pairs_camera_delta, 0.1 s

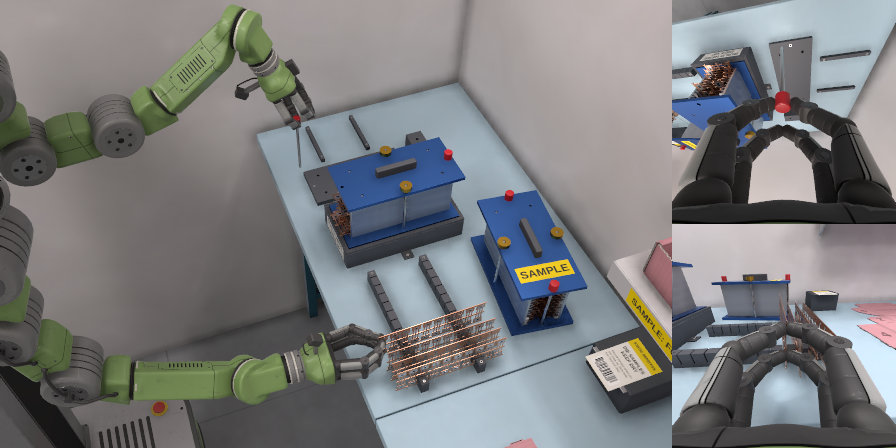R 80 230 1386, 96 -23 17, 28 72 -63, 0, tips 19 -2 145, 18 8 145, -18 7 145, -18 -3 144. L -71 -235 1559, 44 53 72, -17 -74 65, 12, tips 19 12 146, 18 -16 146, -18 -6 146, -18 4 146. Base. Camera 1278, -3 -65 -76

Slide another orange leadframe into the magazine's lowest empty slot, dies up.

R: position x=-28 y=-16 z=-26 rotation rx=-1.4 ry=-0.2 rz=-1.7 thumb thumb_x=+0 thumb_y=+28 thumb_z=-20 index index_x=+0 index_y=-40 index_z=-30 middle middle_x=+0 middle_y=-38 middle_z=-28 ring ring_x=+0 ring_y=+36 ring_z=-28 | L: position x=+0 y=+0 z=+0 grip=-12 thumb thumb_x=+0 thumb_y=-13 thumb_z=-6 index index_x=-1 index_y=+19 index_z=-8 middle middle_x=+0 middle_y=+18 middle_z=-9 ring ring_x=+0 ring_y=-19 ring_z=-11 | base forward=+0 left=+0 turn_left=+0.0
